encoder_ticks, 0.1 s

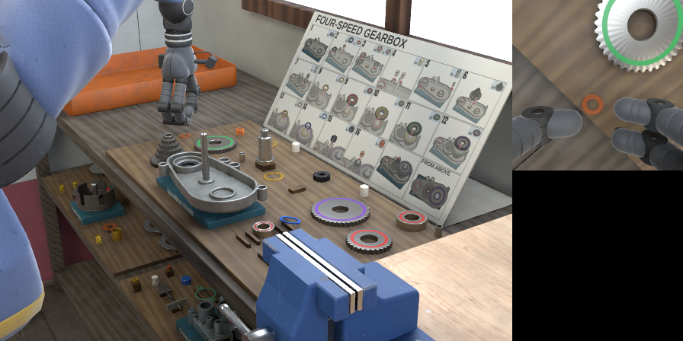R joints 119 -6 -129 83 -52 34 -22, 796 180 52, -2 -1 -100, -93 -38 2, 26, tips 0 -25 159, 15 24 160, -15 24 160. Torso joints 549. Base. Camera -298 -922 597, 71 58 -40, 62 -78 -2
3401,1984,581,2995,1462,2432,1797,26,0,-25,159,15,24,160,-15,24,160,549,0,0,2048

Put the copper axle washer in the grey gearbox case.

3395,1981,580,2992,1466,2419,1800,27,0,-25,159,15,24,161,-15,24,161,549,0,0,2048
